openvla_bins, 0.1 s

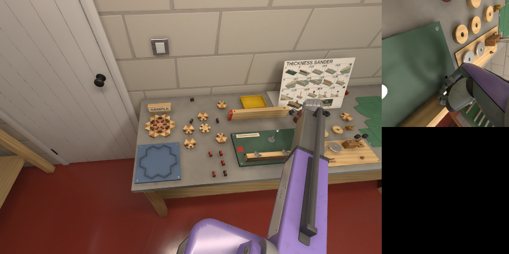R 547 111 902, -43 88 20, 82 29 49, 0, tips 15 33 121, 16 61 122, 6 34 82, -8 31 75, -17 31 66. Base. Camera 831, 0 -60 -80

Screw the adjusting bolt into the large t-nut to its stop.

127 128 128 136 161 103 0 129 129 128 128 129 128 128 128 127 128 128 128 128 128 127 128 128 128
